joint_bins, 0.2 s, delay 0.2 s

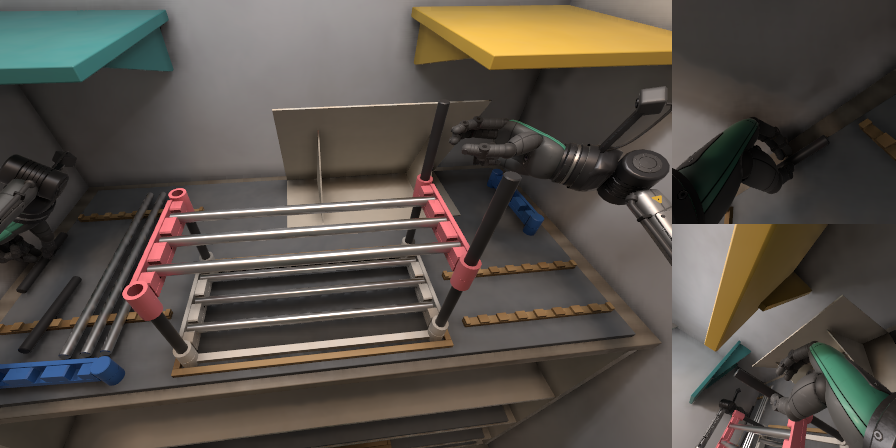R joints 15 48 3 96 -57 53 -157, 519 -252 276, 0 100 -3, 100 0 -1, 28, tips 15 25 124, 24 68 126, 6 68 125, -10 40 66, -21 40 59. L joints 56 40 -38 51 12 -90 89, 571 542 36, 0 6 -100, 1 -100 -6, 10, tips 16 -37 122, 23 -62 124, 6 -62 124, -10 -40 65, -21 -39 59. Torso joints 307. Base. Head -6 40. Camera 113 -8 507, 72 -8 -69, -10 -99 1

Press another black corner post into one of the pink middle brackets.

128 128 128 128 128 128 128 73 128 128 128 128 128 128 128 128 128 128 128 128 128 128 128 128 128 128 129 128 127 128 61 128 129 129 128 128 128 128 128 128 128 128 128 128 128 128 128 128 128 128 128 128
